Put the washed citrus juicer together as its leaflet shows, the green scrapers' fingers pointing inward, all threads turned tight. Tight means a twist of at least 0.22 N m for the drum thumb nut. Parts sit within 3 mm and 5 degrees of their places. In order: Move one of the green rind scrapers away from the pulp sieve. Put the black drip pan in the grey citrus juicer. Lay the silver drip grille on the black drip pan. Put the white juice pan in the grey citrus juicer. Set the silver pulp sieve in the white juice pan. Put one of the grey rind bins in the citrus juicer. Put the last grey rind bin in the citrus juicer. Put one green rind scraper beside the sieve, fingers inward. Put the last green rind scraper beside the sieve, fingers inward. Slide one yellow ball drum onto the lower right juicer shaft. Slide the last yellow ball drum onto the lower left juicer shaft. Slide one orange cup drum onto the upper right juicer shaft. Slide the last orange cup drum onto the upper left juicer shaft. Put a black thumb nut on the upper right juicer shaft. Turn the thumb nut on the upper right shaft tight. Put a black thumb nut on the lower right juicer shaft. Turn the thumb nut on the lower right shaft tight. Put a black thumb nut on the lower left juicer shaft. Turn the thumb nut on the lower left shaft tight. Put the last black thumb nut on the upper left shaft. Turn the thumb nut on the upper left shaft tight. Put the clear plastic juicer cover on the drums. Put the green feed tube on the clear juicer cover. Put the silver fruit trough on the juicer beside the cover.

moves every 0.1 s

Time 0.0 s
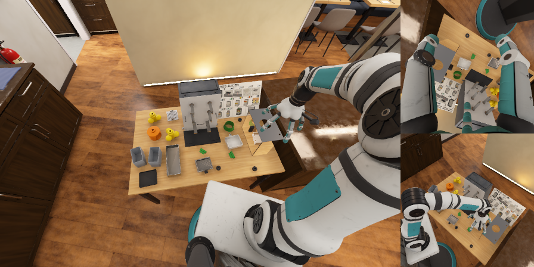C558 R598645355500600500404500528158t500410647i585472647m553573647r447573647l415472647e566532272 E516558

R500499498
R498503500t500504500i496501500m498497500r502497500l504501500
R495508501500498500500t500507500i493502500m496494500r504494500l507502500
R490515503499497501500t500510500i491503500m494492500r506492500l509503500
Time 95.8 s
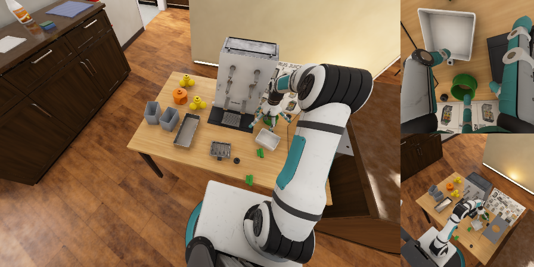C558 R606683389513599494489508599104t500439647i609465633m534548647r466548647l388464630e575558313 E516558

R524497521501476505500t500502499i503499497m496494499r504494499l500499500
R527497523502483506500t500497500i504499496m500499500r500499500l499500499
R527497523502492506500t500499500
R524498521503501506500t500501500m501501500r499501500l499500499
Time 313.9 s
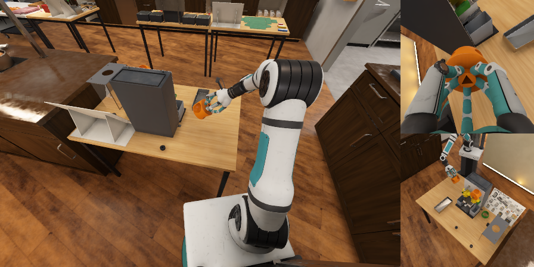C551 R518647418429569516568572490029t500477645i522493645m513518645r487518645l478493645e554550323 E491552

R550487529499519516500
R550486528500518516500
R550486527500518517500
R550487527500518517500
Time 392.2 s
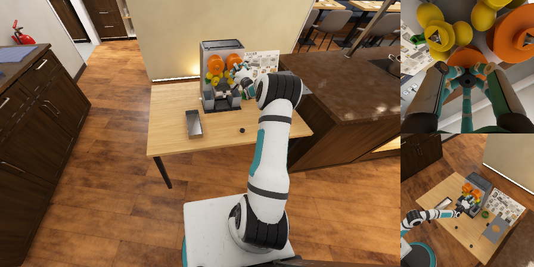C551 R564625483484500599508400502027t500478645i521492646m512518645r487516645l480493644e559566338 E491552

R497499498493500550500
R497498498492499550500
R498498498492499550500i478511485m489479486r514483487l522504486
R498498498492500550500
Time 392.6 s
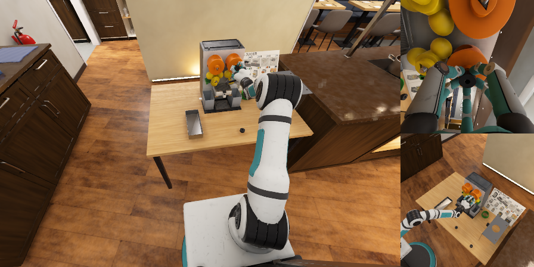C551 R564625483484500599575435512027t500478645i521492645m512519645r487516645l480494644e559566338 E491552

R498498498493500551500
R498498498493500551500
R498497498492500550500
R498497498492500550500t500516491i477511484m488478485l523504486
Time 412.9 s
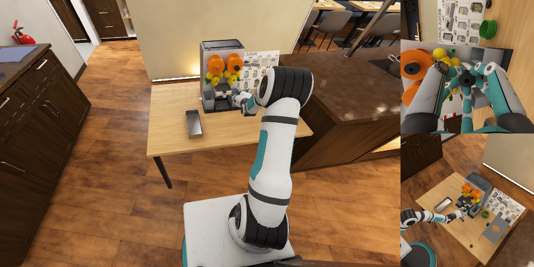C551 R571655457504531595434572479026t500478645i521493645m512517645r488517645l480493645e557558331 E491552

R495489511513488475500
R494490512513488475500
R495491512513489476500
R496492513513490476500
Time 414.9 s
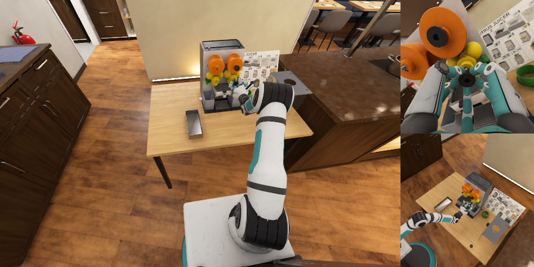C551 R565649477485499599503600502026t500478645i521493645m512516645r488517645l480493645e561577345 E491552

R499498504
R499498505499500500500
R499498506
R499498505
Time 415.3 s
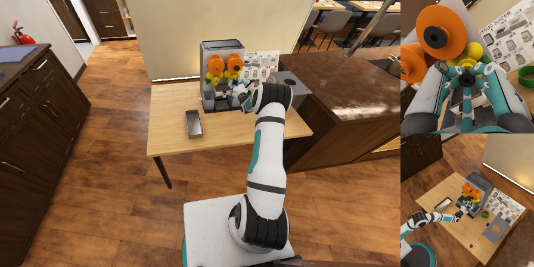C551 R565648480484500599503600501026t500478645i521493645m512516645r488517645l480493645e561578346 E491552

R500499503
R500499501
hold
hold
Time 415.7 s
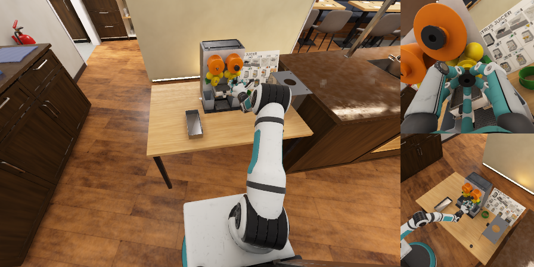C551 R564648481484500599503600501026t500478645i521493645m512517645r488517645l480493645e561579346 E491552

R500498500496501522500
R500498500493500543500
R500499500493500550500i470506481r514474481
R501499500492500551500
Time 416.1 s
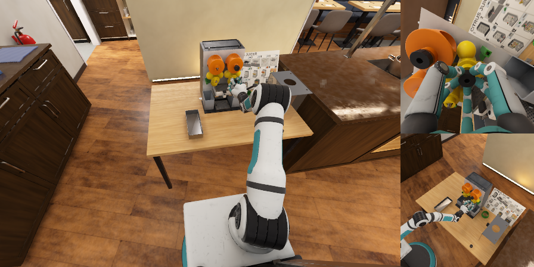C551 R564648481485500599444583492026t500478645i521493645m512516645r488517645l480493645e561579346 E491552

R501499500492500551500
R501499500492500551500
R501499500492500551500
R501499500492500551500
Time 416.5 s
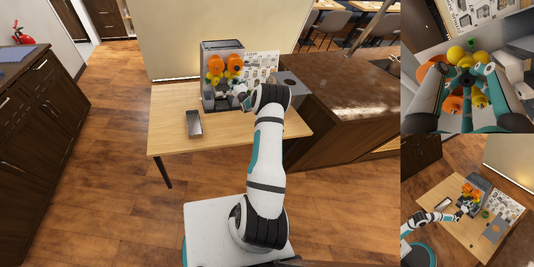C551 R564648482485500599405528485026t500478645i520493645m512516645r488517645l480493645e561579346 E491552

R501499500492500551500
R501499500492500551500
R501499500492500551500
R501499500492500551500
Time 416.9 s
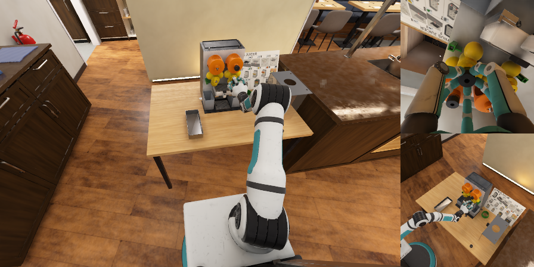C551 R564648482485500599419443487026t500478645i520493645m512516645r488517645l480493645e561579346 E491552

R501500500492500551500
R501500500492500551500
R501500500492500551500
R501500500492500551500
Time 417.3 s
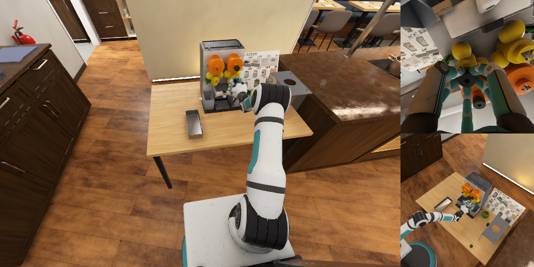C551 R564648482485500599484401497026t500478645i521493645m513516645r488517645l480493645e561579346 E491552

R501500500492500551500
R500500500492500551500
R500500500492500551500
R500500500493500551500
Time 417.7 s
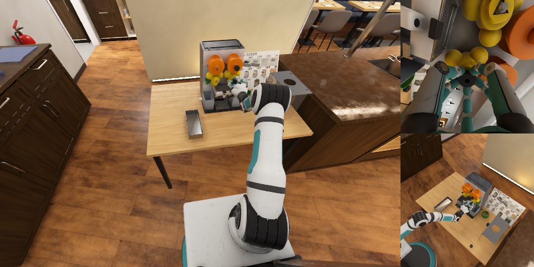C551 R564648482485500599558419509026t500478645i521493645m513516645r488517645l480493645e560578346 E491552

R500500500493500551500
R500500500492500551500
R500499500492500551500
R500499500492500551500
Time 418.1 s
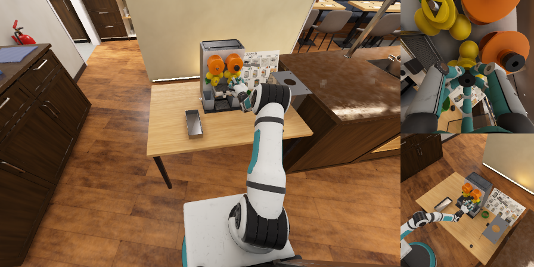C551 R564648482485500599598485515026t500478645i521493645m513516645r488517645l480493645e560579346 E491552

R500499500493500551500
R500499500493500551500m483476481r513473481l530510479
R500499500492500551500
R500499500492500551500
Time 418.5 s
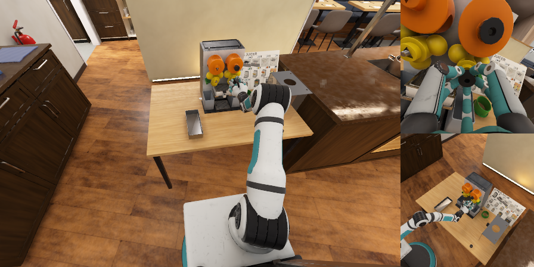C551 R564648482485500599579560512026t500478645i521493645m512516645r487517645l480493645e561579346 E491552

R500499500492500551500
R500499500495500537500
R500499500498500516500
hold
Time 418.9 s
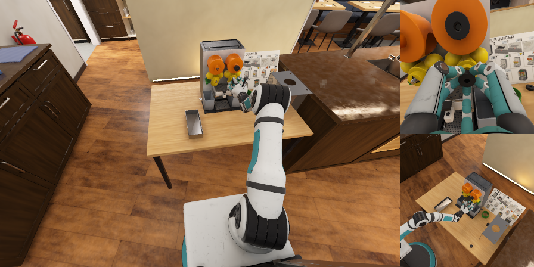C551 R564648482485500599546589507026t500478645i521493645m512516645r487516645l480493645e561579346 E491552

Rt501523486r515475481
Rt501522487i472507482m483477482r514476482l528510481
Rt500511495i485503493m491488493r507487493l515505493
Rt500499500i499500500m500499500r500499500l501500500
Ri500499500m501500500r499500500l499500500
Ri500500499m500500499
R500498500t500500499i500500499m500500499r499500499l500500499
Rt500499499i501500499m501501499r499501499l499500499
Rt500497500i503499500m502502500r498502500l498499500
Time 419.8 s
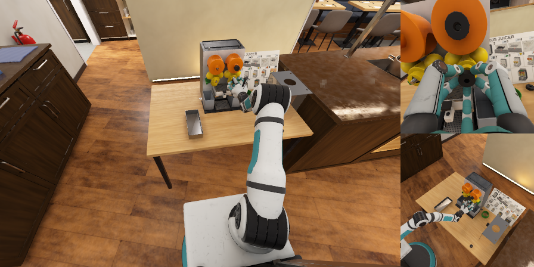C551 R564648482485500599546589507032t500475645i523492645m514518645r486519645l477492645e561579346 E491552

Rt500497500m502502500r498502500l498499500
Rt500499500l498500500
R500499499t500499501i502499501m502503501r499502501l498500501
Rt500499501i502499501m502503501r499503501l497500501
R500498499t500498501i502499501m502503501r499503501
R500498499502500487500i502500501l498499501
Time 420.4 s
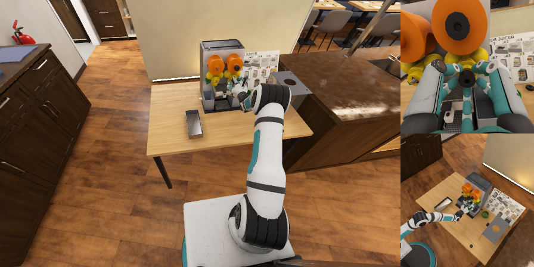C551 R564648482485500599546588507040t500472646i527491646m517522646r483522646l474491646e561579346 E491552

R500498499505500466500t500498501m501502501l498499501
R500499499507500453500
R500499499508500450500
R500499499508500450500
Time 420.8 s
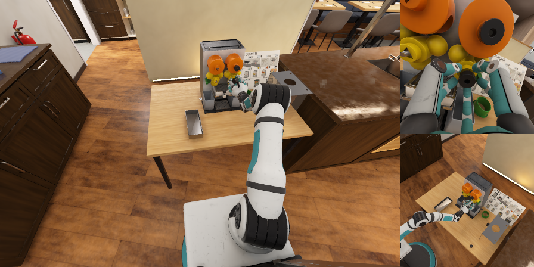C551 R564648482485500599589543514043t500470647i528491647m518524647r483523646l472491647e561579346 E491552

R500499499508500450500
R500499499508500450500
R500499499508500450500r499501501
R500498499508500450500
